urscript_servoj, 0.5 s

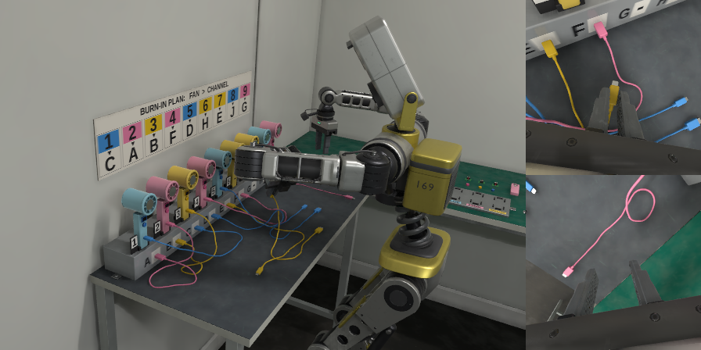R joints 88 73 -82 106 92 -96 -23, 405 -359 163, -1 1 -100, 83 -55 -1, 42. L joints 91 27 -106 118 50 -58 69, 434 -7 99, 46 -34 -82, -59 -81 0, 11. Torso joints 390. Base. Camera -254 1376 808, 43 -82 -39, -87 -49 6
servoj([1.5373, 1.2741, -1.4394, 1.8550, 1.5974, -1.6713, -0.4043]) # right
rq_move(157) # right
servoj([1.5912, 0.4796, -1.8574, 2.0572, 0.8709, -1.0167, 1.1998]) # left
rq_move(229) # left
set_torso([0.390])
set_base([0.000, 0.000, 0.0000])

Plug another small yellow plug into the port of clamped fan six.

servoj([1.5782, 0.2319, -1.7630, 1.7445, 0.9054, -1.3576, 1.5990]) # left
rq_move(254) # left
set_base([0.000, 0.000, -0.0001])
